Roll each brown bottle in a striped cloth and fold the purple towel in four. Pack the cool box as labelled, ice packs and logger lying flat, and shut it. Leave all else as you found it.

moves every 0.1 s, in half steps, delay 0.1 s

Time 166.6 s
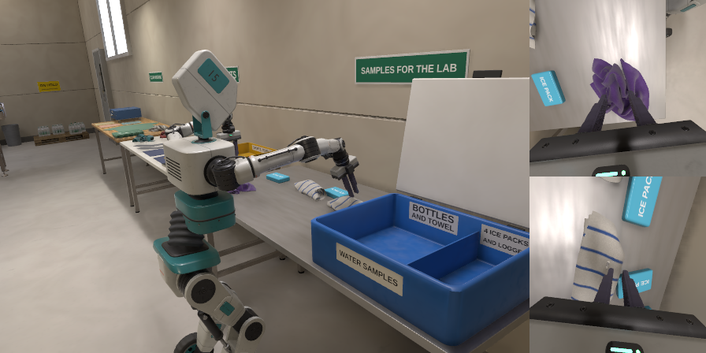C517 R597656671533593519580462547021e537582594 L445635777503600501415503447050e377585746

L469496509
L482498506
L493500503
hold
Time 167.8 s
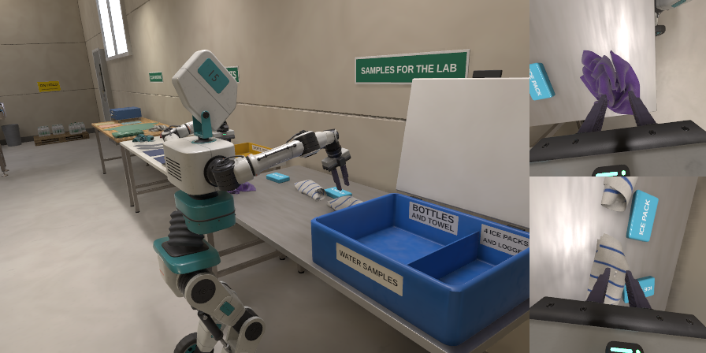C517 R583647675523595521584469545036e536576592 L437634780500600500415500447050e373587745

R420486526506500518500
R418490526507500516500e497486501
R418494526507502516500
R415496530507502516500
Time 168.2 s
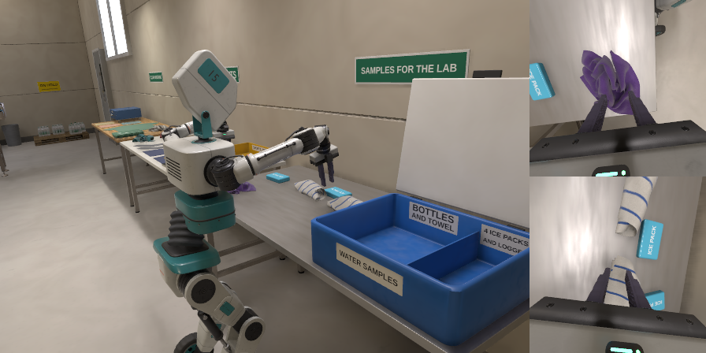C517 R565643680512596525587478544036e535573592 L437634780500600500415500447050e373587745

R415498530507500516500
R414496529507500516500
R415496527507502516500
R415496530507502516500
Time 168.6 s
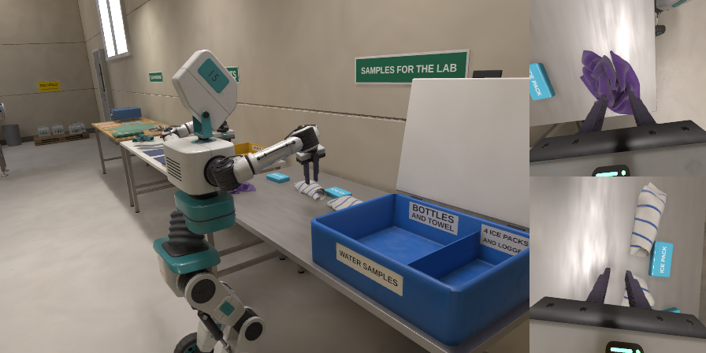C517 R547642687501595530590486542036e535572593 L437634780500600500415500447050e373587745

R415496530507502516500
R415496530508502517500
R419496528507502516500e494498513
R432498522506502513500e494494510
